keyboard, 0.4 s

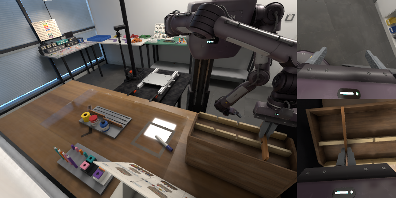R 389 452 326, -9 98 -15, -88 0 48, 5. L 623 853 833, 68 72 14, 54 -36 -77, 110. Base. Camera 1576, -6 60 80, 100 10 0

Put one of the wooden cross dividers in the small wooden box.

R> f10 x5
